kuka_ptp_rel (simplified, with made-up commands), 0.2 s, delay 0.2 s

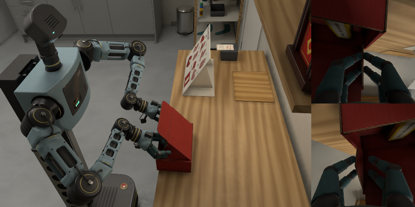R joints 51 39 -88 123 -9 -88 9, 494 -97 134, 87 -6 -49, 13 98 12, 26, tips 18 -23 131, 19 19 131, -19 19 131, -19 -20 131. L joints 71 37 -108 124 0 -89 24, 493 101 134, 87 5 -49, -13 98 -12, 0, tips 19 5 130, 19 -8 130, -19 -7 131, -19 6 130. Torso joints 749. Base. Camera 605 -806 1033, -15 74 -66, 99 13 -8

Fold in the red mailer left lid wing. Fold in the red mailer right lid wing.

R: GRIP(26.0)
R: SET_thumb({thumb_x 0.0, thumb_y 3.0, thumb_z 0.0})
L: GRIP(0.2)
